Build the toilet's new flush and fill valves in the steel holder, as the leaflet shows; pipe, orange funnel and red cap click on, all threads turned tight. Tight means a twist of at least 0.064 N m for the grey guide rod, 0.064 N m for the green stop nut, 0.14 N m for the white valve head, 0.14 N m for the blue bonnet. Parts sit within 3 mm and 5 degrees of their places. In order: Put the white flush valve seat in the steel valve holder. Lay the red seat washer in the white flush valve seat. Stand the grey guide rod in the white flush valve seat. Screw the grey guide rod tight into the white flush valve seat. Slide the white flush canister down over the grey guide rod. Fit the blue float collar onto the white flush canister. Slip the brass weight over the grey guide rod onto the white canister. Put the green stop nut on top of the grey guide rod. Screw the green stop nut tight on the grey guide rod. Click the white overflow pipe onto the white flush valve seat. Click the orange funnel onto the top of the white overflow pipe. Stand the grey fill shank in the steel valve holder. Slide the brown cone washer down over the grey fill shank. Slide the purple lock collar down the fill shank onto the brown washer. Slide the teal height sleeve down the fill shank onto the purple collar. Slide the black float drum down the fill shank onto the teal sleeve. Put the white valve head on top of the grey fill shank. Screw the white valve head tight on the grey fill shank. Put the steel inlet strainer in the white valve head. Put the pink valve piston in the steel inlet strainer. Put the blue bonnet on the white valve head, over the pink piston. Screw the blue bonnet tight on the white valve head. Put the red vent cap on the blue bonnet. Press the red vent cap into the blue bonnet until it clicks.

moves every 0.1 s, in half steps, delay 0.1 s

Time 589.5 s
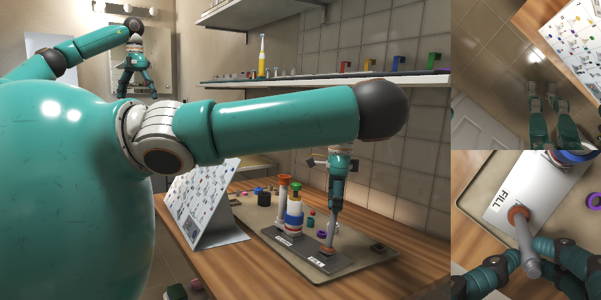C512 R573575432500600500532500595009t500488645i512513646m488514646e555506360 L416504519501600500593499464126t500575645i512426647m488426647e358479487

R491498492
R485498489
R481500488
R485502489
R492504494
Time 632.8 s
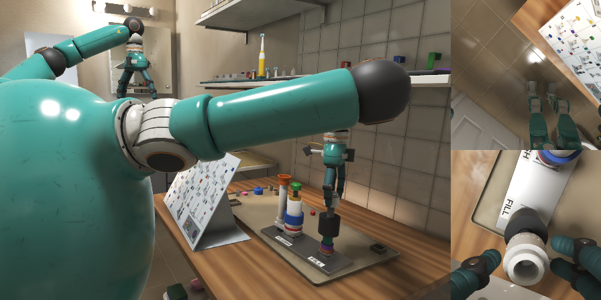C512 R569567430500600500525500597044t500469646i512530647m488529647e553499357 L416504519501600500593499464126t500575645i512426647m488426647e358479487

R502500501497390501500
R502500501499388502500
R502500501499388502500
R501500503497390501500
R499500502497390501500e500498504
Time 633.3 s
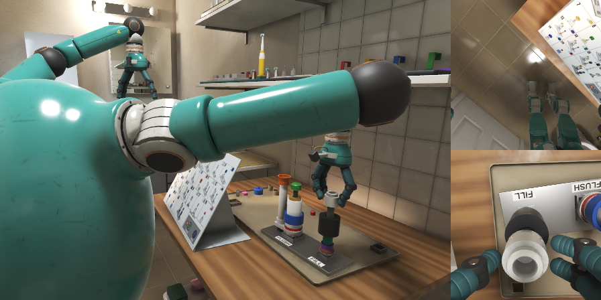C512 R570567431500600500428500570044t500469646i512530647m488529647e554500358 L416504519501600500593499464126t500575645i512426647m488426647e358479487

R499500502499388502500
R499500502500388500500
R499498502500390500500
R499500502497390501500
R499502502497390501500
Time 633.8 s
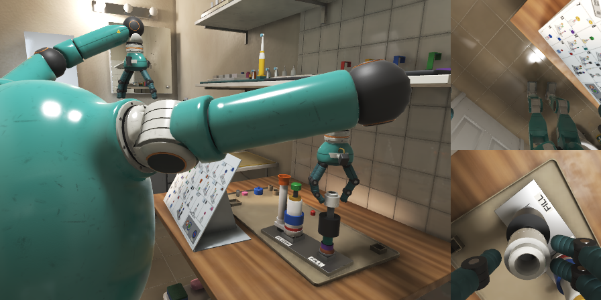C512 R569567431500600500404500472044t500469646i512530647m488529647e554500358 L416504519501600500593499464126t500575645i512426647m488426647e358479487

R499500502499390502500
R497500501499396502500
R498500499500436500500
R498500499500476500500
R500500500
